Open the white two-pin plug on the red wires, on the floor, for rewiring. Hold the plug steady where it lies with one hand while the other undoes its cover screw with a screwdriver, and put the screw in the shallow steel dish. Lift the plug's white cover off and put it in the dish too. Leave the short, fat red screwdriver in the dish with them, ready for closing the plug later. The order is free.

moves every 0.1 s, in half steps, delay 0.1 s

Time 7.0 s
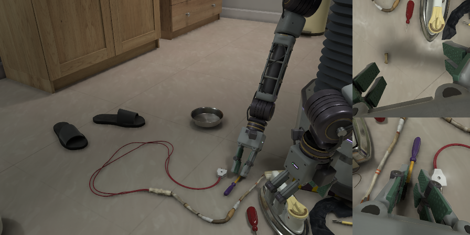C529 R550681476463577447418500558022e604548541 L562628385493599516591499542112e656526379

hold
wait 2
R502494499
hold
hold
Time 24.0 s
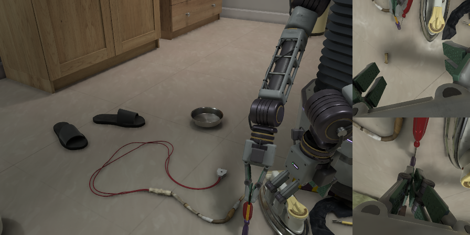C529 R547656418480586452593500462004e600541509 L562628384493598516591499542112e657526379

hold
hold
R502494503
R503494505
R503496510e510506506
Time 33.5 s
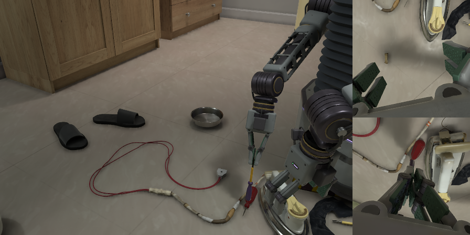C529 R554650451485591462593501464004e625553539 L562628385493599516591499542112e656526379

R484488472511496496500
R481490471510496497500
R483492470510496497500
R484494472508496498500
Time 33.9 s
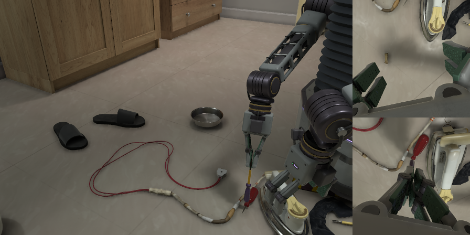C529 R551648446489595469594500467004e619552531 L562628385493599516591499542112e656526379

R489502481506498499500
R494510490
R498512497502500499500
R498508501
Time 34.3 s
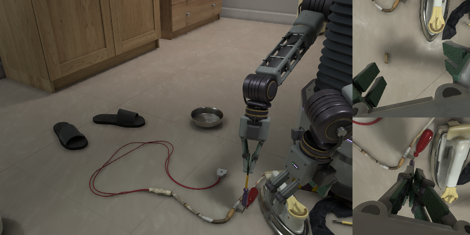C529 R549649441491596474595500469004e614550524 L562628385493599516591499542112e657526379

R500502500
hold
R502496499498500501500
hold
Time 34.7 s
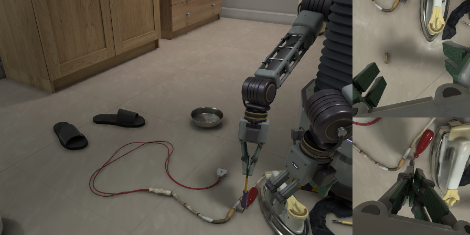C529 R549651441492596474595500469004e613549523 L562628385493599516591499542112e657526379

hold
hold
R501500502
R500502500
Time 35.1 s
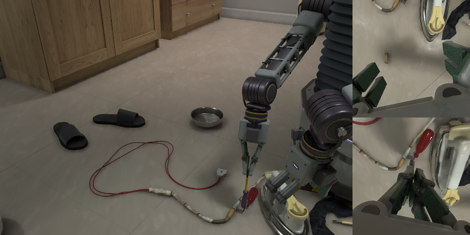C529 R549650441491596474595500469004e614549523 L562628384493599516591499542112e657526379

R500502500
R500502500
R501504502
R500504500
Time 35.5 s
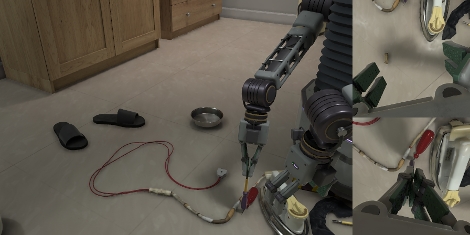C529 R549652441491596474595500469004e613549522 L562628384493599516591499542112e657526379

R500502500
R500502500
R500502500
R500504500
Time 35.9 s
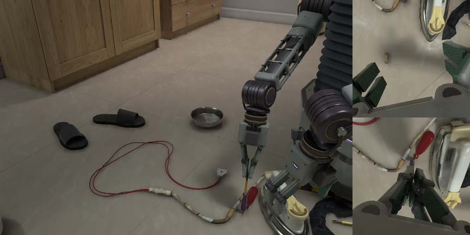C529 R549653441491596474595500469004e613549521 L562628385493599516591500542112e657526379

R501496502
hold
hold
hold
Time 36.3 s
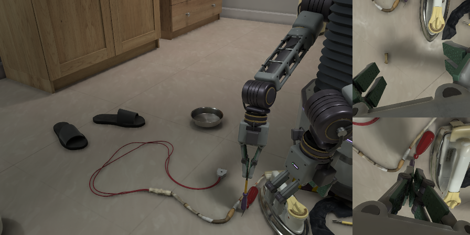C529 R549653441491596474595500469004e613549522 L562628385493599516591499542112e657526379

hold
hold
R500500500
R500502500
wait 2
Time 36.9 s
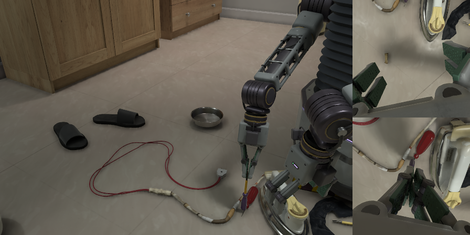C529 R548653441491596473595500469004e613549521 L562628384493599516591499542112e657526379

R504502500
R507502500
R511500499
R511500499502500499500
R511500499
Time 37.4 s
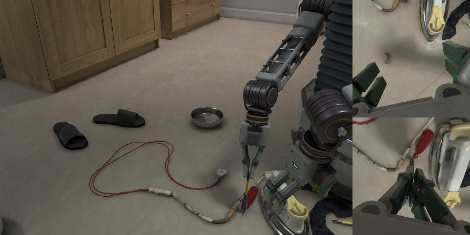C529 R550653440491596473595500469004e613549521 L562628385493599516591499542112e656526379

R510500501
R510500501
R510500501
R511500499
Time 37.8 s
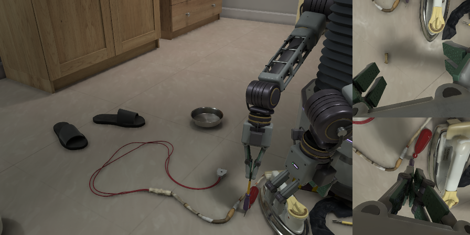C529 R551653440491596474595501468004e614549521 L562628385493599516591499542112e656526379

R511500499
hold
hold
hold
R502500499
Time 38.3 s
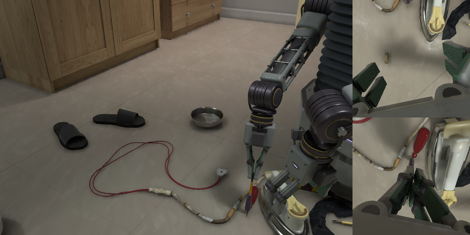C529 R552653439491596474595501468004e615550521 L562628384493599516591499542112e657526379

R500500496501500497500
R498500492
R496502493e480494493
R496502493499500498500e480494493
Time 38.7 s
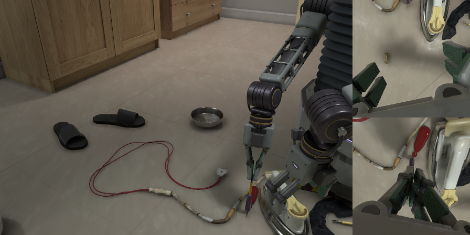C529 R552653438491596474595500468004e614549520 L562628384493599516591499542112e657526379

R497502495e485494490
Re492494491
hold
hold
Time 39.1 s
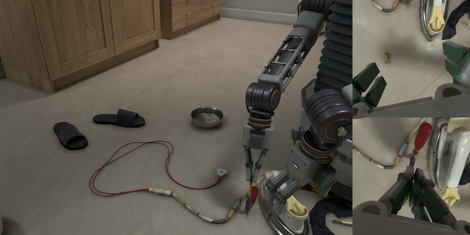C529 R551653437492596474595499468004e612548519 L562628384493599516591499542112e657526379

R501500502
hold
R501494502
R501486502
R501476502
R501474502
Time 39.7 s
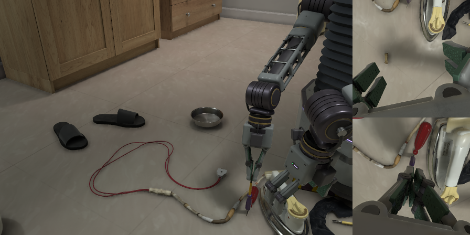C529 R551651437492596474595499468004e612548520 L562628385493598516591499542112e657526379

R500476500
R500480500
R502488499
hold
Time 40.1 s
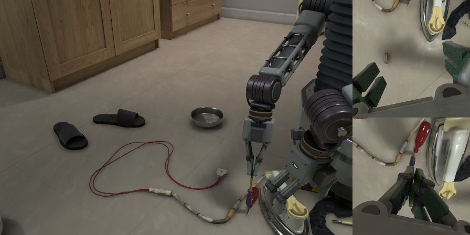C529 R551647437492596474595499468004e614549522 L562628385493598516591499542112e657526379

R500496500
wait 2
Re485498506
Re474496515
R501498502e469494518
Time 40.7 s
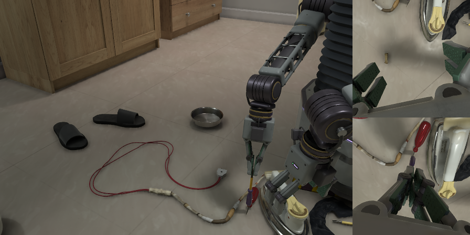C529 R551647437492596474595499468004e613549523 L562628385493598516591499542112e657526379

Re468492516
Re467490514
Re468490512
Re468488512
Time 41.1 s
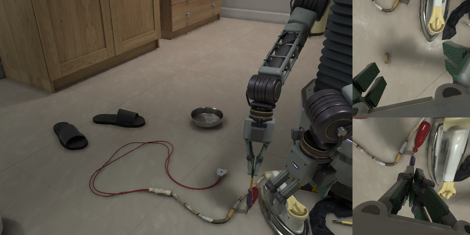C529 R551647437492596474595500468004e606548527 L562628385493599516591499542112e657526379

R501498502e468488509
Re468488509
R501498502e472488507
hold
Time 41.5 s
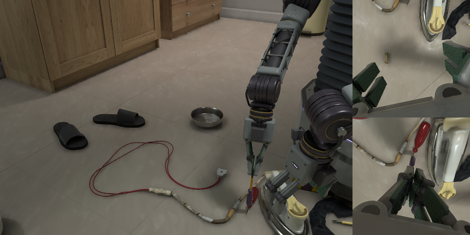C529 R551647437492596474595500468004e600546530 L562628385493599516591499542112e657526379

R501496502
hold
hold
hold
R507496500499502503500
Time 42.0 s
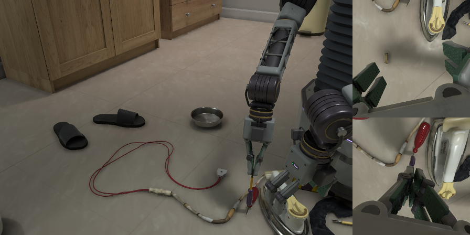C529 R551647437492596474595499468004e598545531 L562628384493599516591499542112e657526379

R516496500500502504500
R527496498500502507500e542518501
R531496498501502509500e565526497
R534498499501504509500e570524497
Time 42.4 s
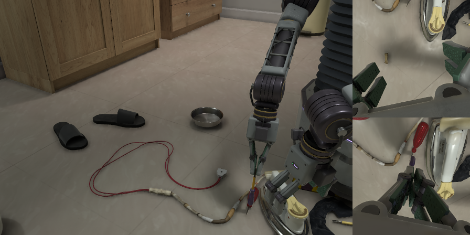C529 R554647437489596474595502467004e602547532 L562628384493599516591499542112e657526379

R531500501499504510500e562518495
R522506501500502507500e545510490
R512512500e526506485
R503516501e515502482
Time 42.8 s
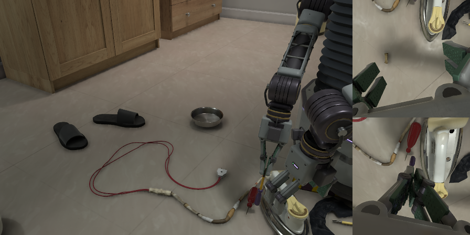C529 R560648437483595474594508465004e615551531 L562628384493599516591499542112e656526379

R503516501e511500482
R501516502
R501516502
R494510506499500503500
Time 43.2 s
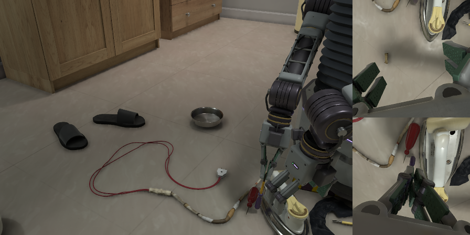C529 R561652437483595475594508465004e617551528 L562628384493599516591499542112e656526379

R491504508e503500494
R490498510e508500493
R492496509e508500493
R490496510e506502494
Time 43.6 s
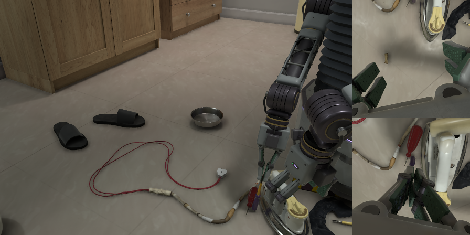C529 R559654439482595474593509465004e618551527 L562628384493599516591499542112e656526379

R489498509e504502495
R489496509
R490496510
R492496509
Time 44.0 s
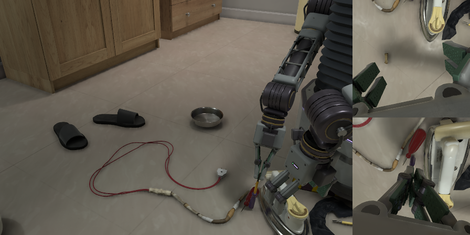C529 R557654441482595474593509465004e619551527 L562628385493598516591499542112e657526379

R494498506e505500493
R497496502
hold
hold
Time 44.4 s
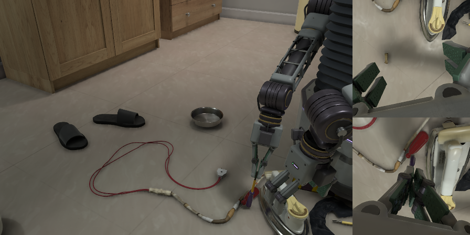C529 R555654442482595474593508465004e620551527 L562628385493598516591499542112e657526379

R501498502
hold
R505498497
R509498492e492498498
R512498493500502500500e490498503
R512496500e492500507
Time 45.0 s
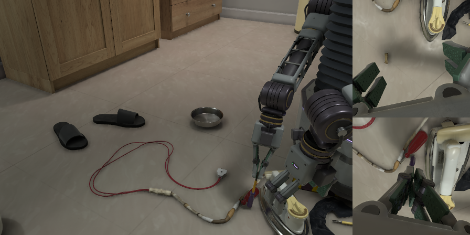C529 R557654441482595474593509466004e620551527 L562628384493599516591499542112e657526379

R513496506e500502512
R513498511
R514500513
R511500512
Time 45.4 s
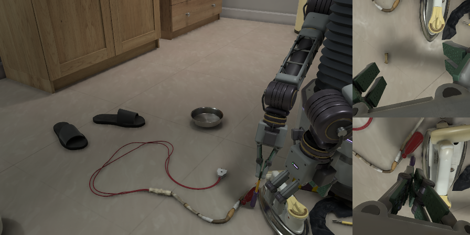C529 R559654442482595475593509465004e620552530 L562628385493599516591499542112e656526379

R509498511
R509498511e514502504
R509498511e514502501
R509498511
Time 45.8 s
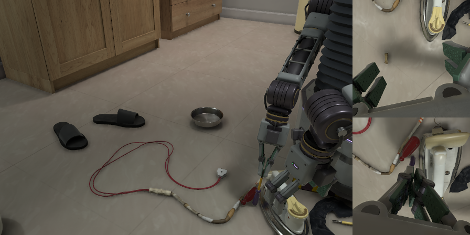C529 R561654444481595475593509465004e623552532 L562628385493599516591499542112e656526379

R508498509
R507500508
hold
hold
